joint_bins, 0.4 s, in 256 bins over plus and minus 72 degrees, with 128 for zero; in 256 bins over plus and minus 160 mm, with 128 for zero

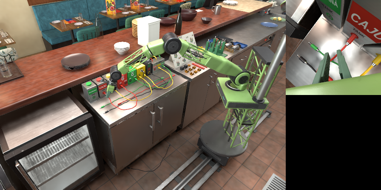R joints -12 58 64 -3 35 6, 1154 217 925, 38 5 -93, 13 -99 0, 21. Torso joints 656. Base. Camera 760 1443 1913, 6 -79 -61, -100 -7 -1

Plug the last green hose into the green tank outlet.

127 132 119 146 135 87 52 128 128 128 128
